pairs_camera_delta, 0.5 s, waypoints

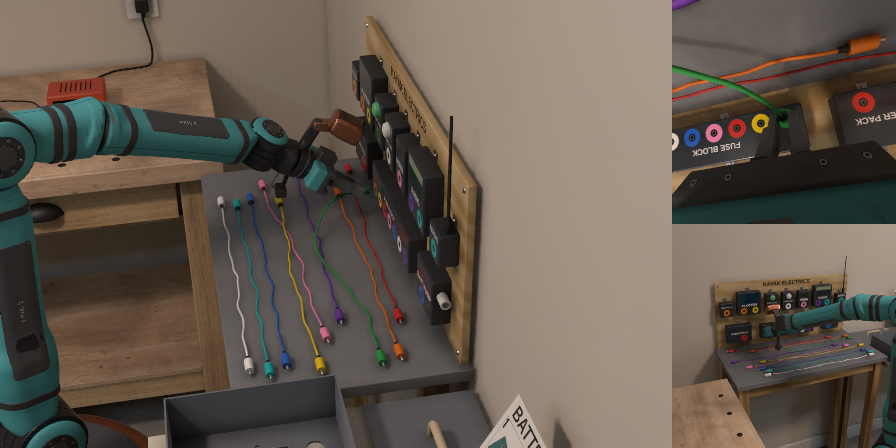R 44 -73 2062, 84 36 40, -18 -51 84, 13. Camera 1088, -3 -85 -52

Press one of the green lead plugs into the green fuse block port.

position x=+18 y=-1 z=+3 rotation rx=+0.1 ry=+0.4 rz=-0.8 grip=-13
